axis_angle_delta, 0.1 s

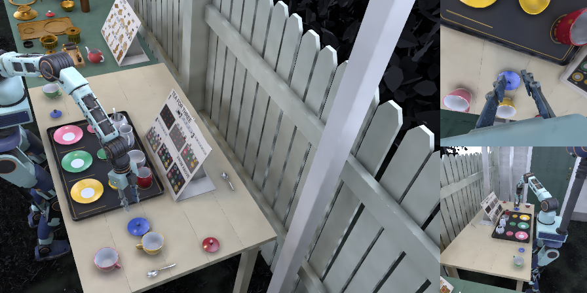R 363 -586 94, 8 -13 -99, 83 55 0, 42. Base. Camera 126 -1606 1443, 36 61 -70, 90 -44 9

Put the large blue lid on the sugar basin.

position: 0.3 -4.2 -0.7; rotation: -0.86 -0.47 -0.19 2.6
base: 0.0 0.0 0.0
